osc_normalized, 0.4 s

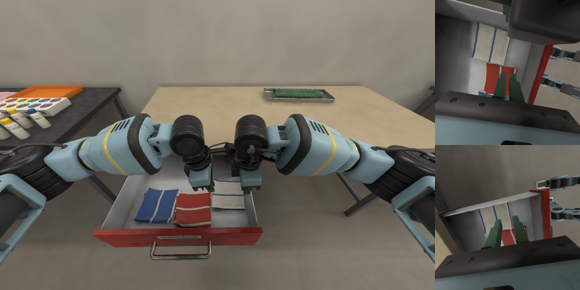R 452 -90 882, 1 -9 -100, -100 -1 -1, 24. L 449 21 887, 0 -21 -98, -100 0 0, 8. Base. Head 0 43. Camera 206 0 1290, 73 0 -68, 0 -100 0

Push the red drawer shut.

[0.000, 0.000, 0.000, 0.000, 0.000, 0.000, 0.56, -0.224, 0.091, -0.042, 0.164, -0.058, 0.000, 1.00, 0.000, 0.000, 0.000, 0.000, 0.000]
